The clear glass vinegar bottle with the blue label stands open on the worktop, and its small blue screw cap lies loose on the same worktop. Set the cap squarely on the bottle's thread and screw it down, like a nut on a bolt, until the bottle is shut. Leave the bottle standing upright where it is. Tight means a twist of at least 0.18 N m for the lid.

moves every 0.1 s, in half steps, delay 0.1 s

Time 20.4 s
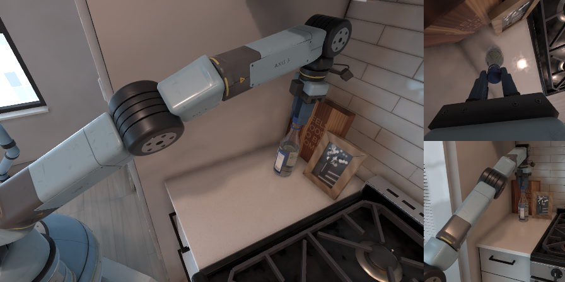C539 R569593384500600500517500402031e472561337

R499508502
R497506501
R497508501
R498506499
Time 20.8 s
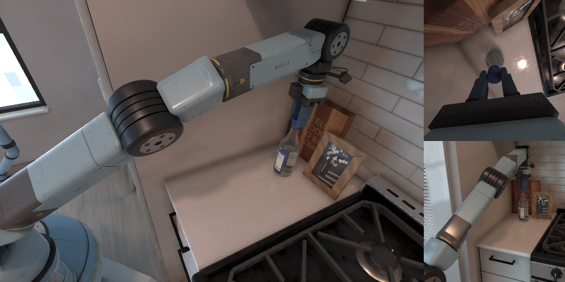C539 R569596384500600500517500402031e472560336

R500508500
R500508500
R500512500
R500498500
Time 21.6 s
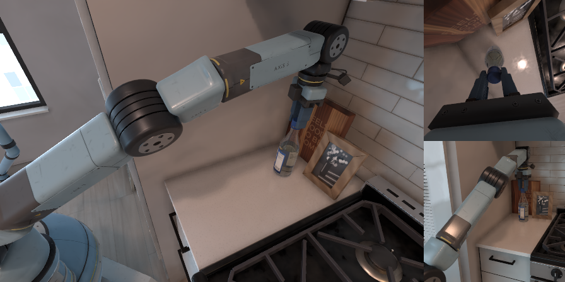C539 R569596384500600500517500402031e472560335

hold
R502516501500516500500
R504530502500536500500
R504534502500568500500
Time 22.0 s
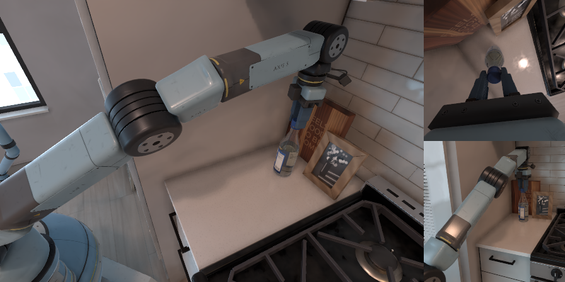C539 R569596384501600500505500400031e472560335

R504534502502594501500
R504534502501608503500
R504534502499610502500
R504534502499612502500
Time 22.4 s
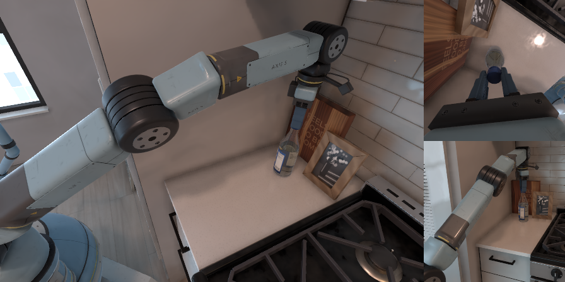C539 R569596384501600500437501423031e470558337

R504532502501612503500
R504532502501610503500
R504532502501610503500
R504532502499612502500
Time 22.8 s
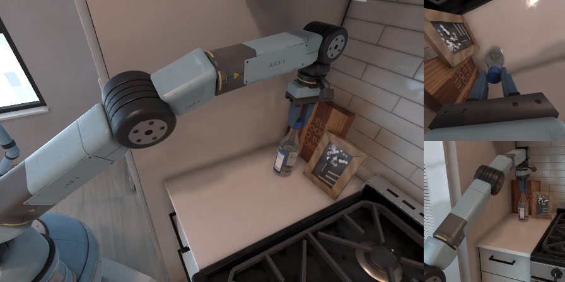C539 R569597384501600500400501492031e469558339

R504532500499612502500
R504532500501610503500
R504532502499610502500
R504530500499612502500
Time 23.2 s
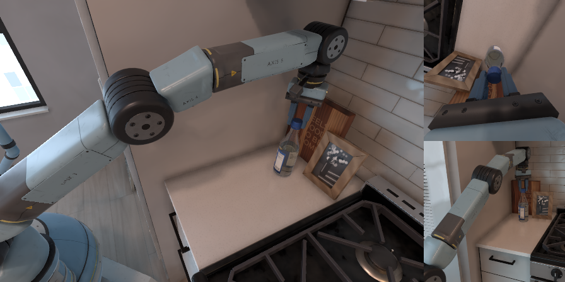C539 R569597384501600500426500567031e468557342

R504530500499612502500
R504530502499612502500
R504530502500608500500
R504530500500588500500
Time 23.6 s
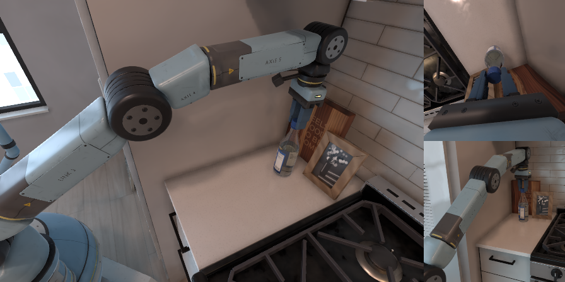C539 R569597384501600500497500600031e467556344

R504530500501564503500
R504530500501536503500
hold
hold
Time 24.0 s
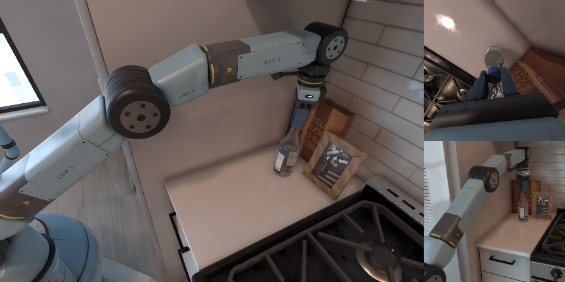C539 R569597384501600500526500596031e467556345

hold
R504532502499516502500
R504536502499538502500
R504536502501568503500
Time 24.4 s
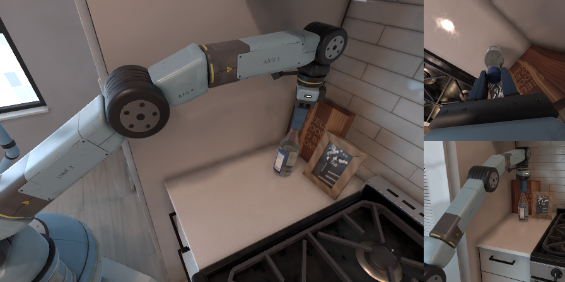C539 R569597384501600500538500592031e466556345

R504536502501592503500
R504536502499582502500
R504536502499562502500
R504536502501550503500
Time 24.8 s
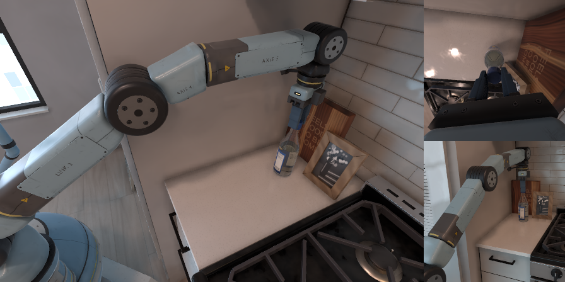C539 R569597384501600500581499558031e466556347

R504536502501548503500
R504536502499548502500
R504536502499546502500
R504536502499534502500
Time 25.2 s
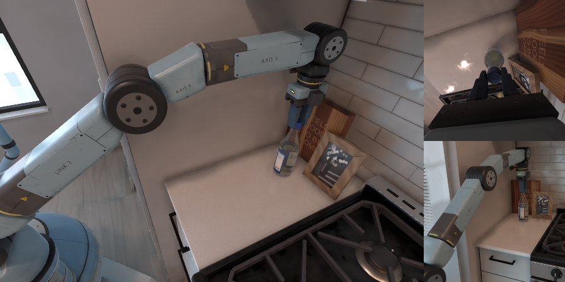C539 R569597384501600500596499528031e465556348

R504534502499524502500
R504534502499520502500
R502500501500498500500
hold
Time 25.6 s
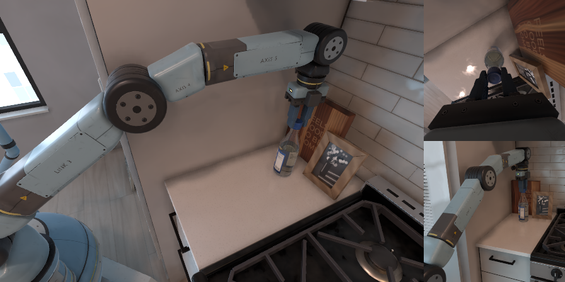C539 R569597384500600500598500519031e465556349

hold
hold
hold
R500498500
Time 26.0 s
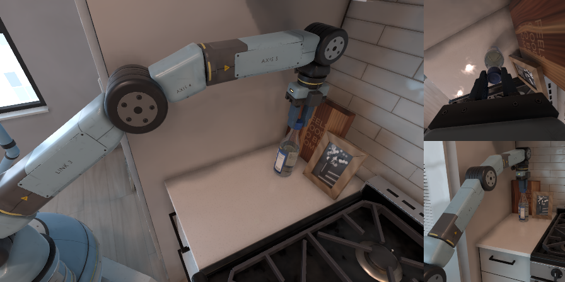C539 R569597384500600500598500521031e465556348

hold
hold
hold
hold
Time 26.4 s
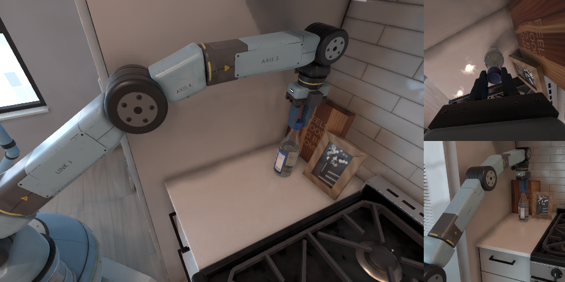C539 R569597384500600500598500521031e465556348

hold
hold
hold
hold
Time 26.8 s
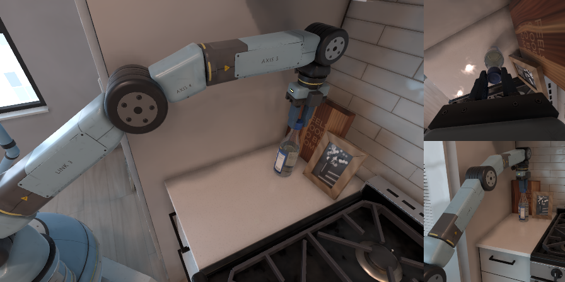C539 R569597384500600500598500521031e465556348

R500498500500500500510
R500498500500500500509
hold
hold
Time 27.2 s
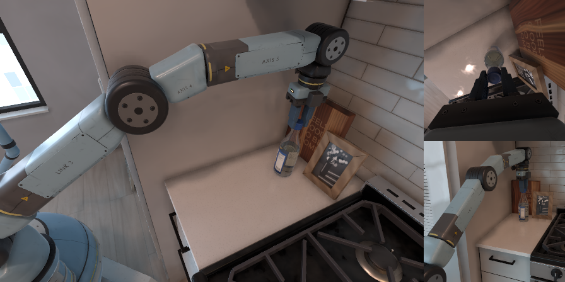C539 R569597384500600500598500521039e466557348

hold
hold
R496482500500500500517
R494460499
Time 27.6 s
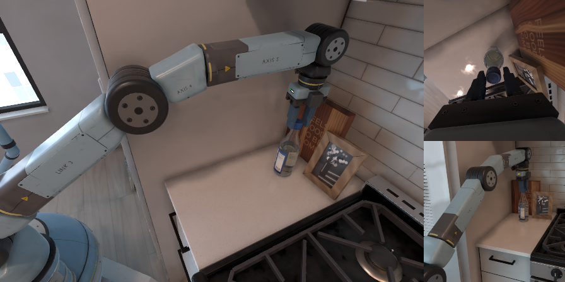C539 R569597384500600500598500521040e465557348

R479454488500500500540
R458472467
R440482449
R429492440
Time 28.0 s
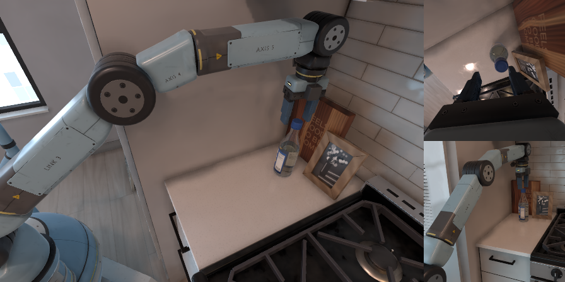C539 R562590378500600500598500521070e456544344

R423496434
R424494437
R434496444
R446498454
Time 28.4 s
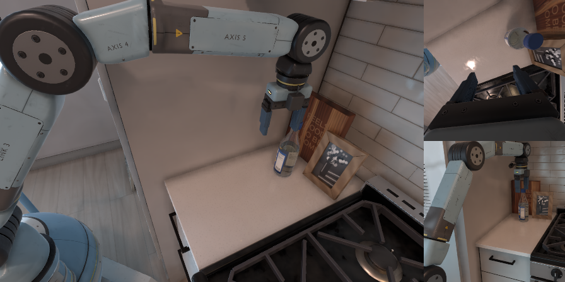C539 R546590365500600500598500521080e439526336

R459498465
R476498480
hold
R498498499
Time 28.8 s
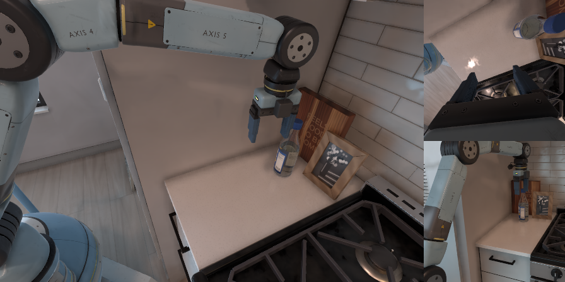C539 R541590359500600500598500521080e433522333

hold
hold
hold
hold
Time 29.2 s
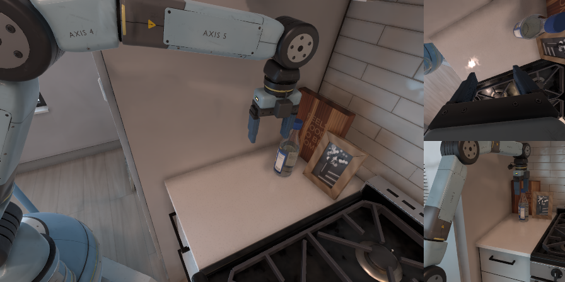C539 R541590359500600500598500521080e433522333

hold
hold
hold
hold
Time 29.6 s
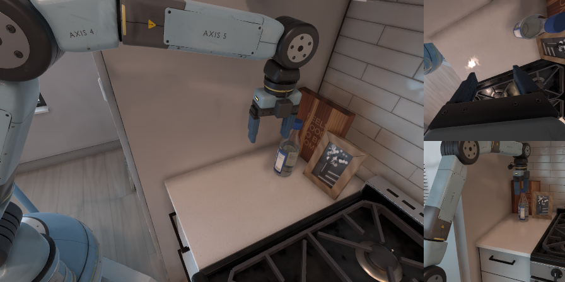C539 R541590359500600500598500521080e433522333

hold
hold
hold
hold
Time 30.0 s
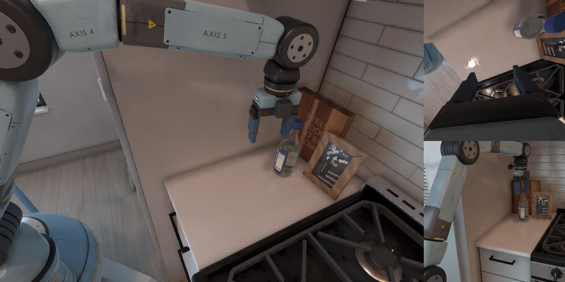C539 R541590359500600500598500521080e433522333

hold
hold
hold
hold
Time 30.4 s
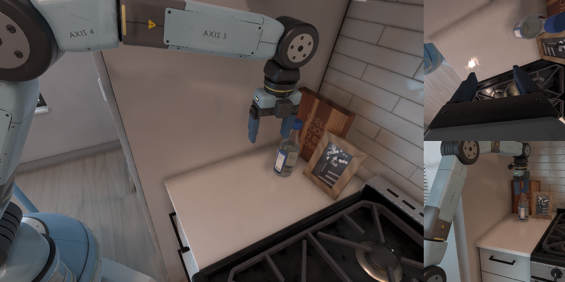C539 R541590359500600500598500521080e433522333

done
